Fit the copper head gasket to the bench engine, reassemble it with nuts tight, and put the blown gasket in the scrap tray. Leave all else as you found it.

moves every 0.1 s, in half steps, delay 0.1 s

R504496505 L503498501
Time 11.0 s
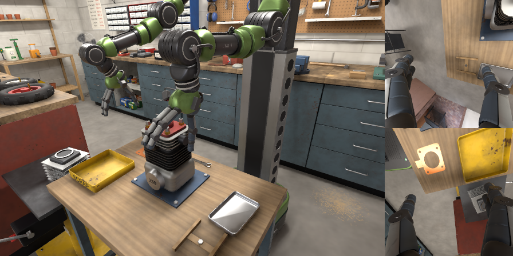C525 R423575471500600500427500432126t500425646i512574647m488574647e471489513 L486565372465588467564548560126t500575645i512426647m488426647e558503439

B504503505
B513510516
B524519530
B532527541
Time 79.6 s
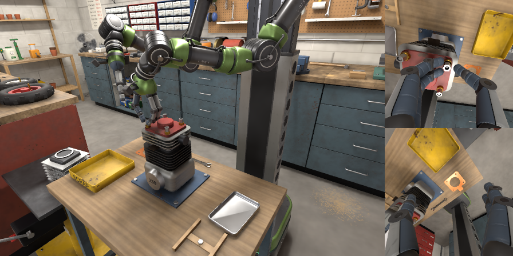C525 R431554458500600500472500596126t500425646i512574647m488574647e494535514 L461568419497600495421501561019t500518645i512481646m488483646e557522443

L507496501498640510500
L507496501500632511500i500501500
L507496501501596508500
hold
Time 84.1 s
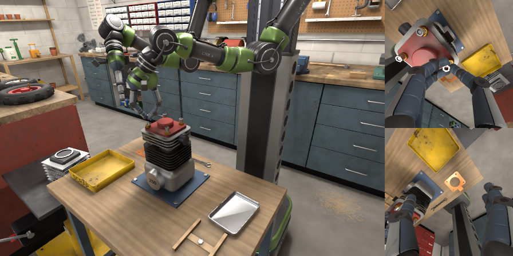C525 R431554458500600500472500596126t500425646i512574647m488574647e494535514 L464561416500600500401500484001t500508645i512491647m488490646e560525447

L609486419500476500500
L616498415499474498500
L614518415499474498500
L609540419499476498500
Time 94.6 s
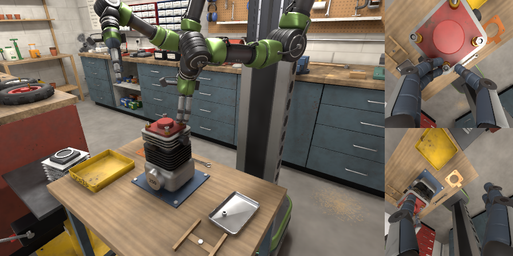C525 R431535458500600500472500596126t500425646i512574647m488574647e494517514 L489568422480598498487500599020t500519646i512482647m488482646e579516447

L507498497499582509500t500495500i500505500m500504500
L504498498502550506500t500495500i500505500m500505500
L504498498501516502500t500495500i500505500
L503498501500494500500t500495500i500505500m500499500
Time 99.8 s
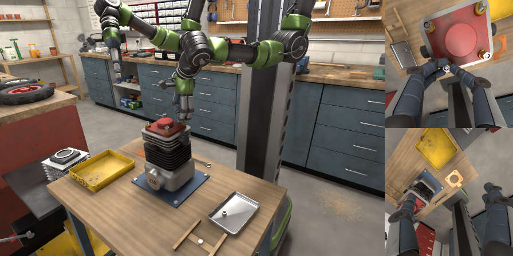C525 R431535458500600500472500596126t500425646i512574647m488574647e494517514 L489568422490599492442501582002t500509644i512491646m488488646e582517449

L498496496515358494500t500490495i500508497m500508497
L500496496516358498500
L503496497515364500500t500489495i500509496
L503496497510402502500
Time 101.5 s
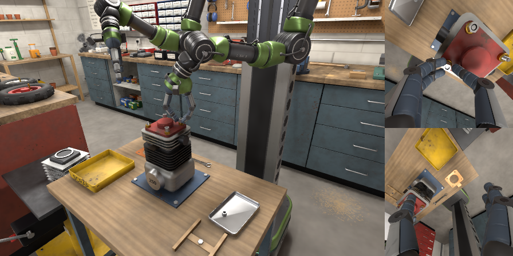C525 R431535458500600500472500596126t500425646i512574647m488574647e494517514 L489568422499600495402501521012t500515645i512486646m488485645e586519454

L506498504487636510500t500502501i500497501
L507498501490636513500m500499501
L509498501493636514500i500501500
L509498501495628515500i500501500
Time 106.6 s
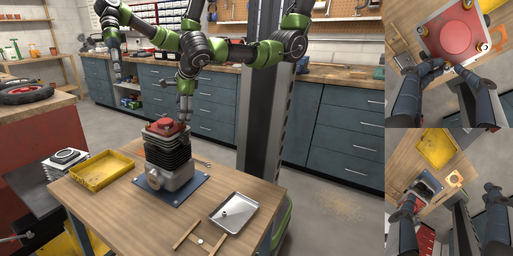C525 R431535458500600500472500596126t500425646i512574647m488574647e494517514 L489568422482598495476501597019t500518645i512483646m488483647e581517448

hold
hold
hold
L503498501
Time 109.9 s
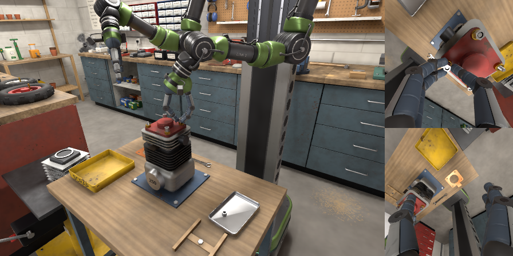C525 R431535458500600500472500596126t500425646i512574647m488574647e494517514 L488568421500600498400500499006t500512645i512489646m488489646e586519454

L504498505485630506500i500494501
L504498505487634510500t500503501i500496501
L508498503490636513500
L507498501493636514500m500499500
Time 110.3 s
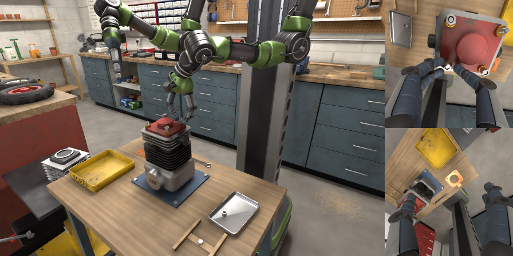C525 R431535458500600500472500596126t500425646i512574647m488574647e494517514 L489568422494599491422501563017t500518645i512483646m488484646e585519452

L509498501495628515500
L506496500498594512500
hold
L503496501
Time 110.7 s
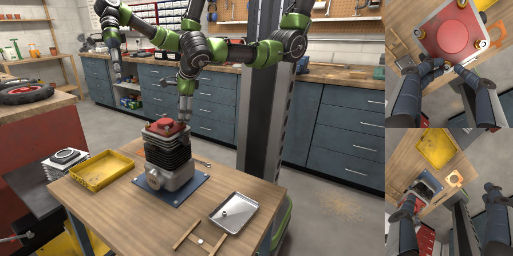C525 R431535458500600500472500596126t500425646i512574647m488574647e494517514 L490568422481598496482501598018t500518646i512482646m488483646e580516447

hold
hold
hold
L504500498500540504500t500495500i500505500m500504500
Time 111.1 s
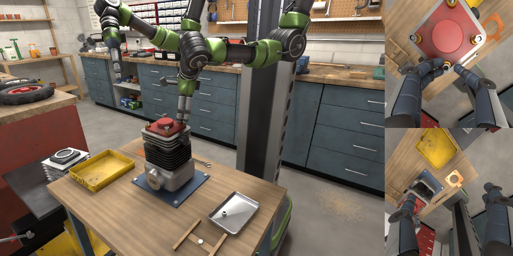C525 R431535458500600500472500596126t500425646i512574647m488574647e494517514 L490568422480598498491500600018t500518646i512482646m488483646e579516447

L505500496499574509500
L505500496501574508500t500495500i500505500m500504500
L504498498502546506500t500495500i500505500m500504500
L504498500501516502500t500495500i500501500m500504500
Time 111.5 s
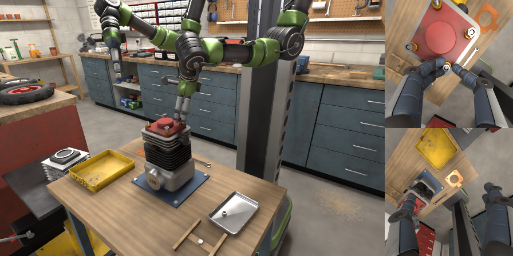C525 R431535458500600500472500596126t500425646i512574647m488574647e494517514 L490568422477597504519501598010t500514646i512486647m488486646e575514444

L503498503500494500500t500495500i500499500m500499500
L502498504498452494500t500497498i500503499m500502499
L498498505500408489500t500493496i500508497m500507497
L497498503500376485500t500489494i500511496m500511496
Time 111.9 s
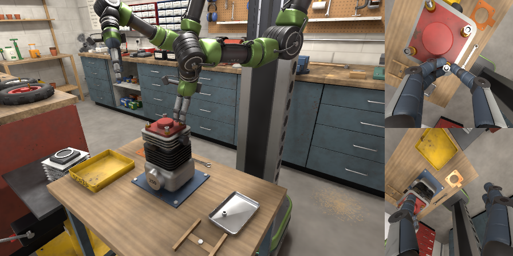C525 R431535458500600500472500596126t500425646i512574647m488574647e494517514 L490568422477597504520500598006t500510646i512487647m488486647e575514444

L495496504505362485500t500492496i500507497m500508497
L496496502507358486500t500491496m500510496
L496496500511358489500t500490495i500505498m500510496
L497496499514358492500t500489494i500507497m500512495
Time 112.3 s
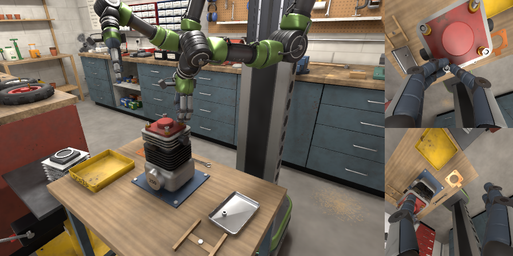C525 R431535458500600500472500596126t500425646i512574647m488574647e494517514 L489568422488599492451501587002t500509645i512492645m488488646e582517449

L498496496515358494500m500511496
L502496495516358496500t500489495
L503494497515364500500m500508497
L504494498510402502500
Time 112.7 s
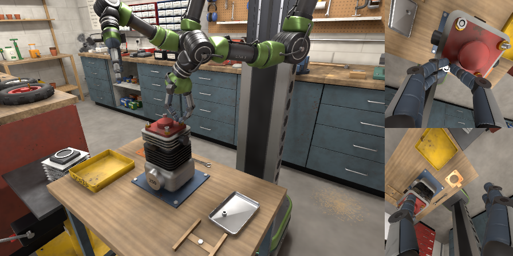C525 R431535458500600500472500596126t500425646i512574647m488574647e494517514 L488568421500600495403501526001t500509644i512492645m488490646e585519453

L504496500505444502500
hold
hold
L503496503
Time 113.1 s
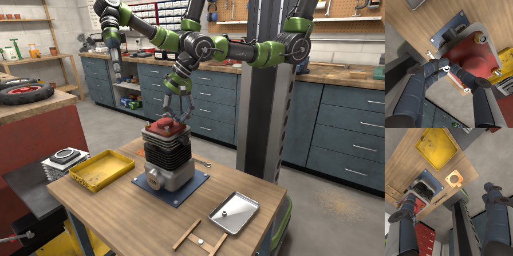C525 R431535458500600500472500596126t500425646i512574647m488574647e494517514 L488568421500600500402500482001t500509644i512492645m488491645e587519455

hold
L503496503498502501500t500494497i500503499m500504498
L503498503498506501500t500501500i500501500m500501500
L503498503497514499500t500502500i500499500m500499500
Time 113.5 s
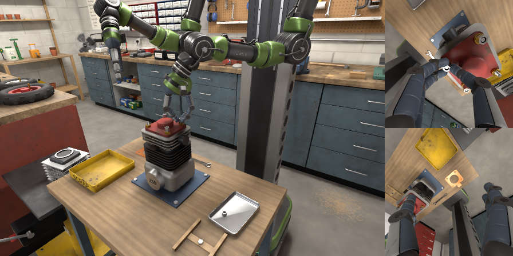C525 R431535458500600500472500596126t500425646i512574647m488574647e494517514 L488568421500600500402500482001t500509644i512492645m488490646e587519455

L503498503497524499500t500503500i500497500m500497500
L504500505495550498500t500503500i500496500m500496500
L502500506491584499500t500505500i500494500m500494500
L503500507486612502500t500505501i500493501
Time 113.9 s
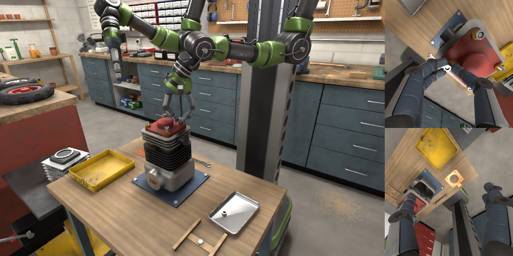C525 R431535458500600500472500596126t500425646i512574647m488574647e494517514 L489568421500600498400500499008t500513645i512488646m488487646e587519454

L504498505485628506500i500493501m500497501
L507498506487632510500i500497501m500498501
L508498503489634511500t500502500
L508498503490636513500
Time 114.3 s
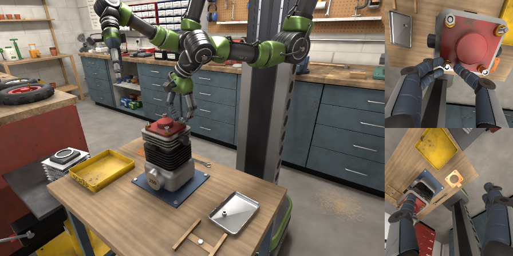C525 R431535458500600500472500596126t500425646i512574647m488574647e494517514 L489568422494599491423501563018t500517646i512482647m488483647e585519452

L506498500494636516500t500501500
L507498501497614514500
L504498500499572509500
hold
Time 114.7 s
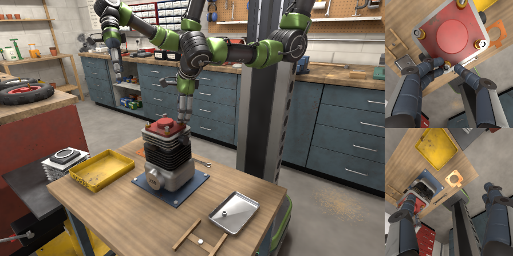C525 R431535458500600500472500596126t500425646i512574647m488574647e494517514 L489568422481598496483500598019t500519645i512482647m488483647e580516448

hold
L503498501500502500500
hold
L503498501
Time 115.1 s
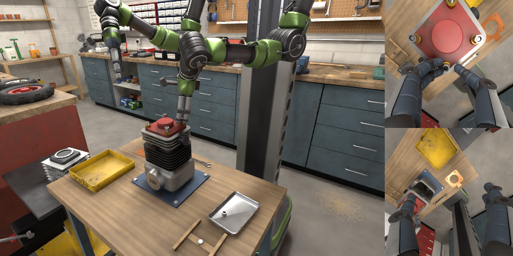C525 R431535458500600500472500596126t500425646i512574647m488574647e494517514 L489568422480598498491500600019t500519645i512482647m488483647e579516447

L504498498500506500500t500496500i500505500m500504500
L506498498500540504500t500495500m500505500
L507498495501572508500t500495500i500506500m500505500
L505498496501570508500t500495500i500506500m500505500
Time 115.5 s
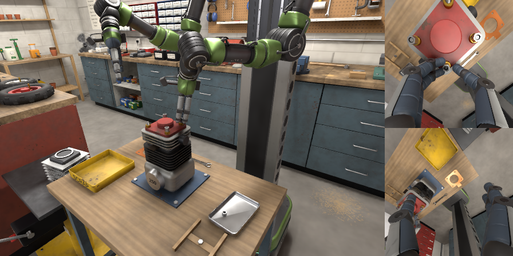C525 R431535458500600500472500596126t500425646i512574647m488574647e494517514 L490568422479598500501500600012t500515646i512486647m488486647e578515446

L504498498502544506500t500495500i500501500m500500499
L504498500501516502500t500495500m500499500
L503498503500492500500t500498499i500503499m500503499
L502498504498452494500t500494497i500509497m500508498
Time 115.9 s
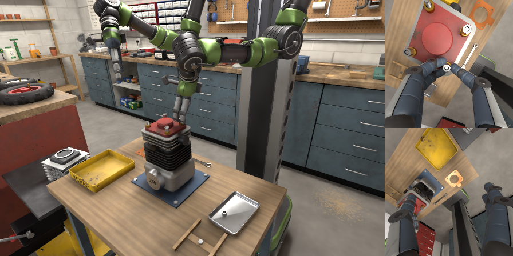C525 R431535458500600500472500596126t500425646i512574647m488574647e494517514 L490568422477597506526500596006t500510646i512487647m488487647e574513443

L498498505498408490500t500489494i500512495m500511496
L498498505500376485500t500487493m500512495
L495498504505362485500i500507497m500513495
L496496502509358485500i500505498
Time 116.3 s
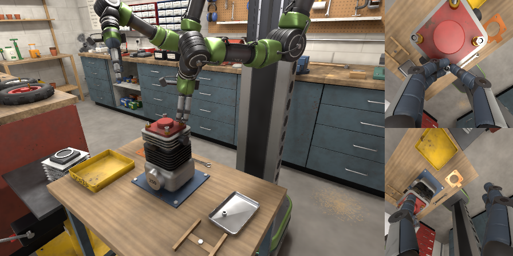C525 R431535458500600500472500596126t500425646i512574647m488574647e494517514 L489568422483598495478501598001t500509644i512493645m488489646e579516447

L496496500511358489500t500489495i500506498m500511496
L497496499513358490500
L499496498515358494500
L501496497516356498500
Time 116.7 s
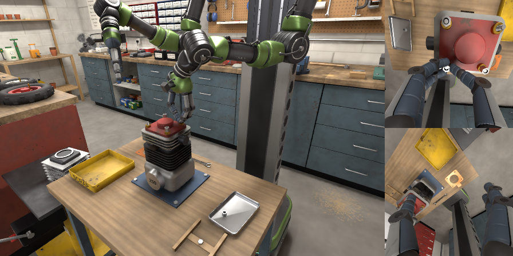C525 R431535458500600500472500596126t500425646i512574647m488574647e494517514 L488568422497600492415501553000t500509644i512493645m488490646e584518451

L503496497515364500500
L504496498510400502500
L504496500505444502500
hold
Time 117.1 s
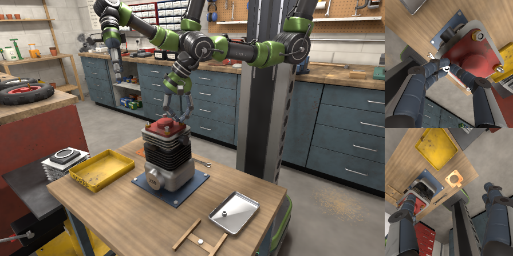C525 R431535458500600500472500596126t500425646i512574647m488574647e494517514 L488568421500600499401500487000t500509644i512493645m488491646e586519454

hold
hold
hold
L503498503500504500500t500494497i500503499m500505498
L503498503500508500500t500501500i500501500m500501500
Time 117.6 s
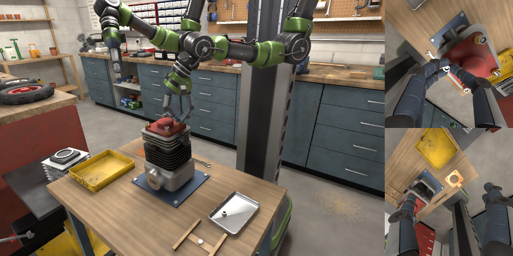C525 R431535458500600500472500596126t500425646i512574647m488574647e494517514 L488568421500600500402500482000t500509644i512493645m488491646e587519455

L503498503497518499500t500501500i500498500m500499500
L504498505496534500500t500502500i500497500m500497500
L502500506491566499500t500503500i500496500m500496500
L503500507487598501500t500506500i500492500m500493500
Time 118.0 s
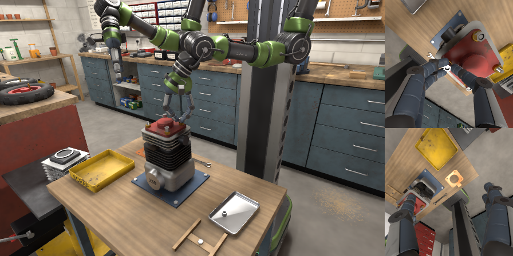C525 R431535458500600500472500596126t500425646i512574647m488574647e494517514 L489568421500600498400500493005t500512645i512491646m488489646e587519454

L503500507486622504500t500507500i500492500m500495500
L505498507486632508500t500504501i500492501
L506498504489636509500i500497501
L507498501490636513500m500499500
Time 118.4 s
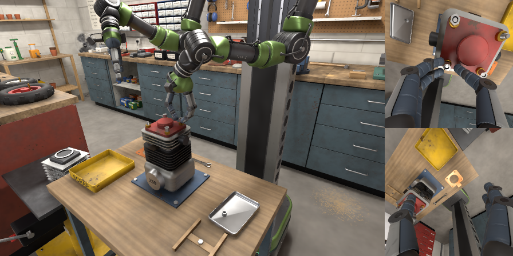C525 R431535458500600500472500596126t500425646i512574647m488574647e494517514 L489568422495600492417501556018t500518645i512482646m488483646e585519453

L507498501493636514500
L507498501495628515500
L505498502498592512500
L504498500500552506500
